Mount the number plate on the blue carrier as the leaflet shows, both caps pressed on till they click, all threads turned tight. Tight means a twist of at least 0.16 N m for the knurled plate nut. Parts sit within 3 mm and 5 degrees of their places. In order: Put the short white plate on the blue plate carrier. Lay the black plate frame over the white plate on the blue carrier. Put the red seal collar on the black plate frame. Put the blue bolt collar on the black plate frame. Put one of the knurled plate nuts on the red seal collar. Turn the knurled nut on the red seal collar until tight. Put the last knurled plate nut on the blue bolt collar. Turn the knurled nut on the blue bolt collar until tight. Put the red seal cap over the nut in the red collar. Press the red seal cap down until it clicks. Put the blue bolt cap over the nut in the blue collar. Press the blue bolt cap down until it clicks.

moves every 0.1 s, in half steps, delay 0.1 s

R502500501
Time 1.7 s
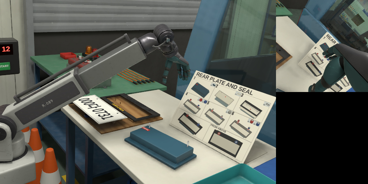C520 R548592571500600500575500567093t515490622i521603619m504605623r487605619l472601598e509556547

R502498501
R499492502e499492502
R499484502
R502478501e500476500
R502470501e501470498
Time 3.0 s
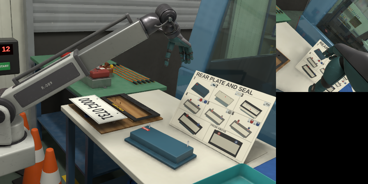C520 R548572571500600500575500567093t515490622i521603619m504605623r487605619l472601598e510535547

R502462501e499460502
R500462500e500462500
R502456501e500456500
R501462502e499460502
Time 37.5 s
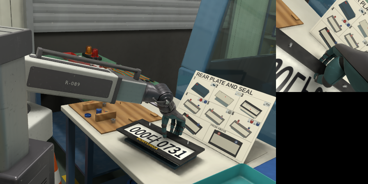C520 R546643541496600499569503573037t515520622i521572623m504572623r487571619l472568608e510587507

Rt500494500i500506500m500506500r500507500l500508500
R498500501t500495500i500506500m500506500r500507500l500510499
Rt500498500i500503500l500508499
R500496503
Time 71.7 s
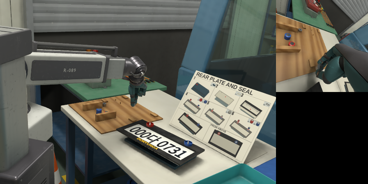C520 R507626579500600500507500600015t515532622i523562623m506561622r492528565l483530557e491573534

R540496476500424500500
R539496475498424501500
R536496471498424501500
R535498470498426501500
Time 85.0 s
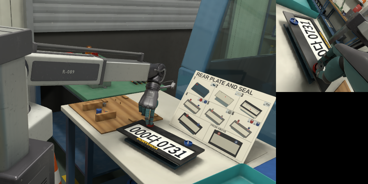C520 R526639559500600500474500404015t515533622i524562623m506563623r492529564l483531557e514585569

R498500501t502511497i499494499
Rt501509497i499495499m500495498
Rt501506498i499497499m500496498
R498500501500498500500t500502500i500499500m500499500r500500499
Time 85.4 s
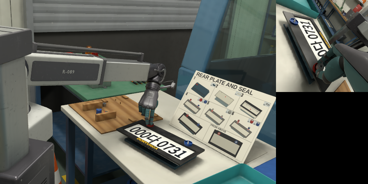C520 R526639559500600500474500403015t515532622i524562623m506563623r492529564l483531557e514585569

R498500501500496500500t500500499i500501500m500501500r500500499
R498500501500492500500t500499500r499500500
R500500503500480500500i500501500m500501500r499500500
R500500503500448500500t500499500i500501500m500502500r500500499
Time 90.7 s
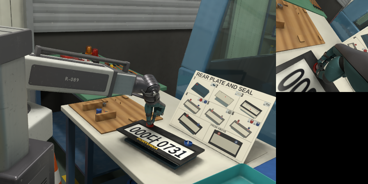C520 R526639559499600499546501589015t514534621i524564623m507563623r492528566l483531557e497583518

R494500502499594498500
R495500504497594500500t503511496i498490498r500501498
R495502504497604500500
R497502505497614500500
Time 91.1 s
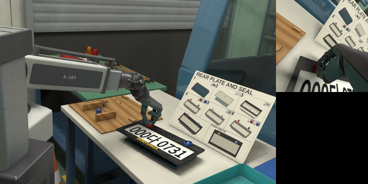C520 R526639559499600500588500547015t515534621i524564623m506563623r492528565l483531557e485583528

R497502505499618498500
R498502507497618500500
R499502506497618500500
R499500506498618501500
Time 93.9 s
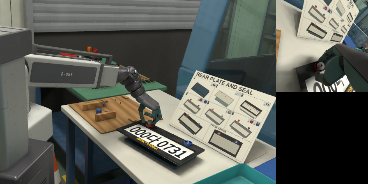C520 R525639559499600499600501501031t515525622i524571623m506571622r492531575l482531568e482584538

R505498496504402499500r500500502l500501502
R505498496503406498500
R504498499502406499500
R506500501503404500500
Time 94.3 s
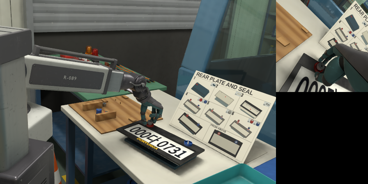C520 R525639558500600499573501569031t515524622i524571623m506570622r491531578l482533570e489583522

R506500501502398503500
R506500501501388502500
R505498503503382500500
R504500505502382503500
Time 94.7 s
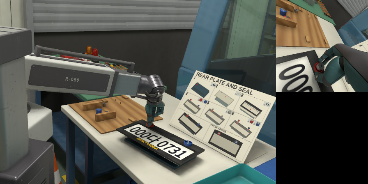C520 R526639558501600499507501600031t515524622i524571623m506570622r491531579l482533570e507584518

R502500503500382503500
R504500502500382503500
R504500505500382503500
R502500506500382503500
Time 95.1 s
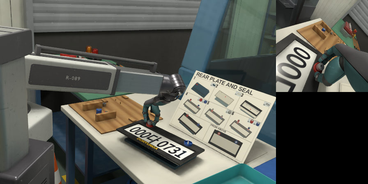C520 R526639558502600500428501570031t515524622i524571623m506570622r492531579l482533570e528584528

R499500506498382501500
R497500505498390501500
R497498502497430502500
R498498501497472502500
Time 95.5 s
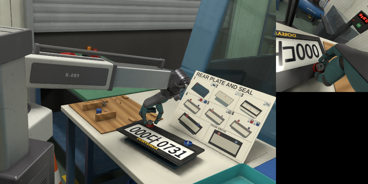C520 R526639559501600501400501493031t515524622i524571623m506570622r492531579l482533570e534585549

hold
hold
Rt500501500m500499500
Rt500505500i500497500m500496500
hold
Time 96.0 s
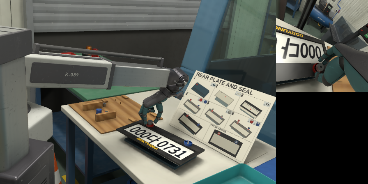C520 R526639559500600500402500481031t515525622i524571623m506570622r492531579l482533570e534585552

R501500502500502500500t500504500i500497500m500496500
Rt500504500i500497500m500496500
Rt500504500i500497500m500496500
R498500501500506500500t500504500i500497500m500496500
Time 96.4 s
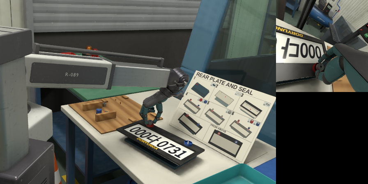C520 R526639559500600500402500482021t515530622i523567623m506565622r492531579l482533570e534585552

R498500501500518500500t500499500i500496500m500501500
R502500499500550500500
R504500499500582500500i500496500
R502500499500604500500t501505499i500499500m500498500r500500499
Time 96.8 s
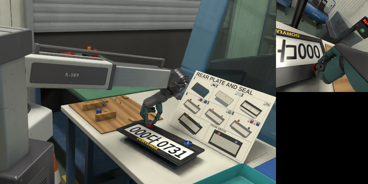C520 R526639559500600500400500499019t515530622i524564623m506565623r492531579l482533570e535585548

R500500500500614500500t501511497i499496499m500494498r500499496l501499498
R500500500500616500500t502515495i498493498m500492497l501499496
R499500498500616500500i498492498m500491497r500499496l502499496
R497498500502618499500t501513495r500499496l502500496
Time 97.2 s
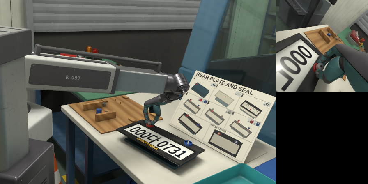C520 R526639559500600499430500571016t515533622i524563623m506565623r492531576l482532568e528585529

R497500500500618497500r500499496l502500496
R497500500499618498500r500499496l501499496
R497500500499616498500r500499496l500499496
R498500501500606497500m499490496r500499496l500499496
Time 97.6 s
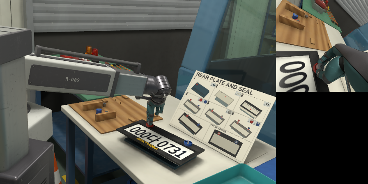C520 R526639559499600499509501600015t514534621i523563623m507565623r492530572l484531563e507584518

R498500501500598497500t503512496r500499496
R498500501499594498500i499493498r500499496l500500498
R497500502497592500500
R497500502496594498500r500500497l500501499
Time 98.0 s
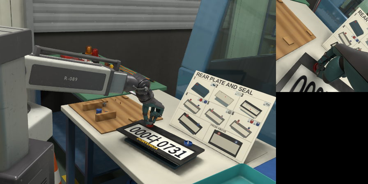C520 R526639559499600501574500567015t515534621i524563623m507565623r492528567l483530558e490583521

R497502502496604498500
R500502503496612501500
R500500503496616501500t501511496m499489496r500501498l501500500
R500500503494618499500
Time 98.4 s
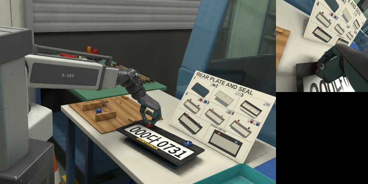C520 R525639559499600502600501498015t515535621i524563623m507565623r492528565l483531557e482584537

R500500503496618501500
R501500504496618501500
R501500504497618502500
R501500502498618501500
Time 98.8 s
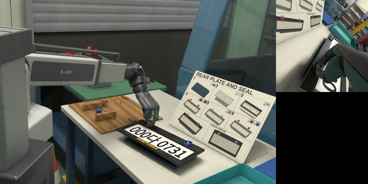C520 R526639560500600501564501423015t515534621i524563623m506565623r492529565l483531556e490584559

R500500500498616501500
R502500499497608502500
R502498499498570504500
hold
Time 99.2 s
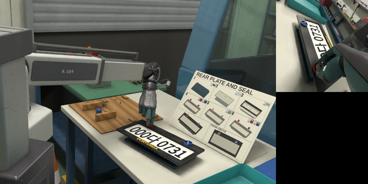C520 R526639560501600500486500401015t515534621i524563622m506564623r492529565l483531556e510585569

R497500500500504500500
hold
hold
Rt501510497i499496500m500494498
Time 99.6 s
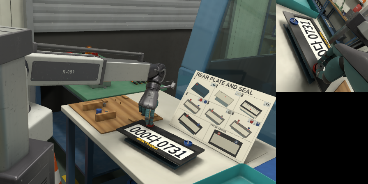C520 R526639559500600500474500404015t515533622i524562622m506563623r492529565l483531556e514585569

R498500501500496500500t500504499i500499500m500498499
R498500501500492500500t500499500i500501500m500501500r499500500
R498500501500482500500i500502500r500500501
R500500503500450500500t500499500i500503500m500501500r501500500
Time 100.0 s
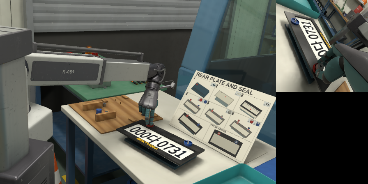C520 R526639559500600500477500403017t515531622i524564623m506564623r492529565l483531556e513585569

R498500504502416499500i500504500m500501500r500500499
R497500502500394497500t499497500i500502499m500503500
R497500500500384497500t500494500i500504500m500505500r499500503l500500502
R499500498499382498500t500494500i500504500r499501505l499500505
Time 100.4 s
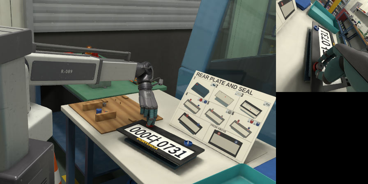C520 R526639560500600500538501407023t515530622i524568623m506567623r492529565l483531557e500585566

R497498500499382498500r500501505l499501510
R499498498502380499500i500501500l499500506
R499498498503380498500r500501503
R499498498503380498500r499501503l500501506
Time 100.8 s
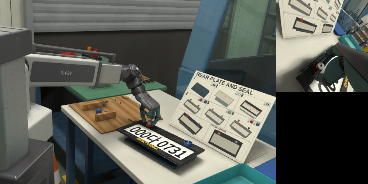C520 R525639559499600500591501458031t515525622i524571623m506570623r492530571l482531564e484584549

R500498497502382499500
R502498496503392498500r500501503
R503498498503400498500r500501503
R506498498503404498500r500500502
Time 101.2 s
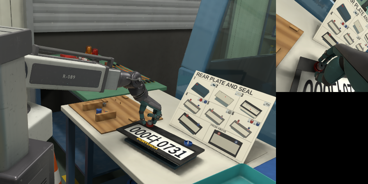C520 R525639559499600499588502547031t515525622i524571623m506570623r492531576l482532569e484583528

R507498499503406498500
R504498499502404499500
R506498501502396499500
R507498502503386500500
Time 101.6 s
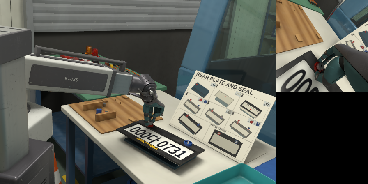C520 R525639558500600499537501593031t515525622i524571623m506570623r492531578l482532570e497583518

R507500502503382500500
R504500502501382502500
R505500503501382502500
R505500503500382500500
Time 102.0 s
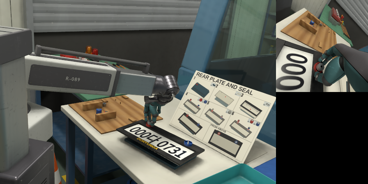C520 R526639558501600500455500589031t515525622i524571623m506570623r492531578l482532570e518584521

R504502505498380501500
R502502506498380501500
R501500504498382501500
R498500504498390501500
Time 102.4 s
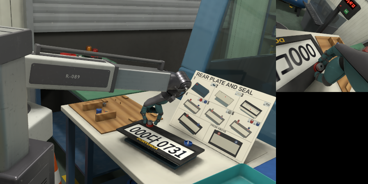C520 R527639559501600501403501523031t515525622i524571623m506570623r492531578l482532570e534585539

R498500504498428501500
hold
hold
hold
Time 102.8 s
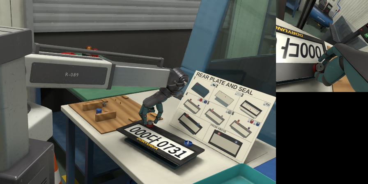C520 R526639559500600500402500482031t515525622i524571623m506570623r492531578l482532570e534585552

Rt500501500i500498500m500498500
Rt500505500i500495500m500495500
hold
Rt500504500i500495500m500495500
Rt500504500i500495500m500495500
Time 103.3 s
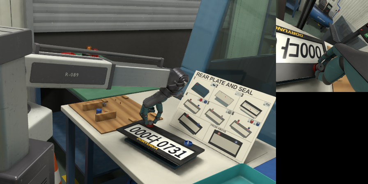C520 R526639559500600500402500482022t515529622i524566623m506565623r492531578l482532570e534585552

R500500500500502500500t500504500i500495499m500495500
R500498500500506500500t500504500m500495500
R501500502500518500500t500503499i499498500m500498499
R503500500500550500500t501509497i499496500m500495498r500499497l501500498
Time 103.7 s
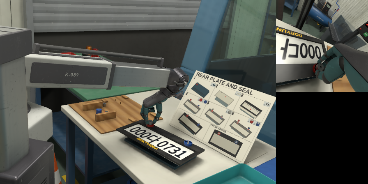C520 R526639559500600500401500485017t515531622i525563623m506562624r492531578l482532570e534585552

R504500499500582500500t502514495i498493499m500492496r500499496l502499496
R502500499500604500500i498492498m500491496r500499496
R500500497500614500500m500490495r500499496l502499496
R500498497500618500500r500499496l501499496
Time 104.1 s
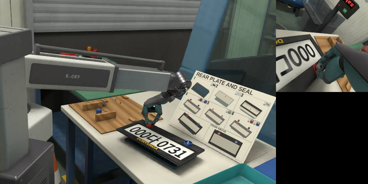C520 R526639559500600500411500545015t514533621i524563623m506563623r492530574l483531566e534585539

R500498497500618500500r500499496l501499496
R499500498502618499500t504512496r500499496l501500496
R498500497500618497500r500499496l501500497
R496498498499620498500r500499496l501500498
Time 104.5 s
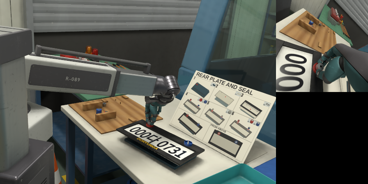C520 R526639559499600500475500597015t514533622i524563623m507564623r492529570l484530561e519585521

R496498498499618498500m499489496r500499496l500500498
R496500498500608497500
R496500501500598497500
R496498501499594498500t503511496i499491498r500500497l500501499
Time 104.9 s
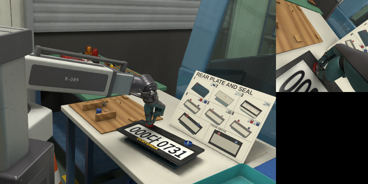C520 R526639559499600500554500584015t515534621i524564623m506564623r492528566l483530558e497584518

R495498504499594498500
R495500504499596498500
R495500504497604500500
R497500505497612500500
